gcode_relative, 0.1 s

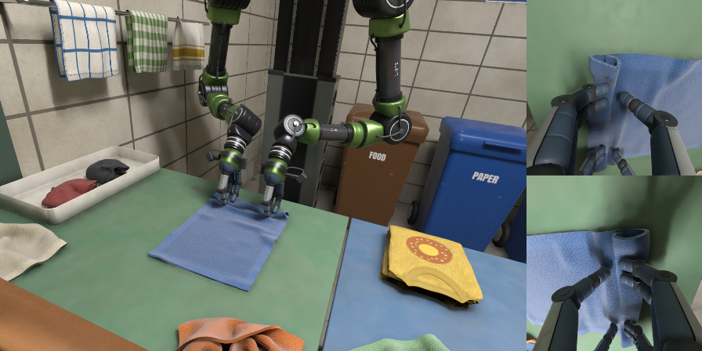R 320 -80 825, 16 1 -99, -99 0 -16, 12, tips 0 -15 146, 12 14 146, -12 15 146. L 319 54 825, 16 0 -99, 99 -1 16, 12, tips 0 15 145, 12 -14 146, -12 -15 146. Base. Camera 1011 264 1273, -86 -29 -43, -36 93 8

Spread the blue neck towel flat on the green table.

T1 G91 G1 X0.3 Y-0.1 Z0.0 A-0.2 B-0.2 C0.2 S4.1
T1 M100 (thumb) 0.0 1.4 0.0
T1 M100 (index) 0.0 -1.6 0.2
T1 M100 (middle) 0.0 -1.5 0.2
T2 G91 G1 X0.0 Y0.0 Z0.0 A0.0 B0.0 C0.0 S5.4
T2 M100 (thumb) 0.0 -2.1 0.0
T2 M100 (index) 0.0 1.3 0.0
T2 M100 (middle) 0.0 1.3 0.1
